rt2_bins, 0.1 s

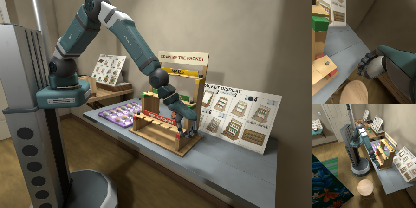R 550 -385 146, 2 2 -100, 75 -66 0, 8, tips 15 35 124, 24 58 125, 6 57 125. Base. Camera 287 -858 446, 27 91 -33, 96 -27 4

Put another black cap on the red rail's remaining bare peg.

0 128 128 128 128 128 128 255 128 128 128 128 128 128 128 128 128 126 128 129
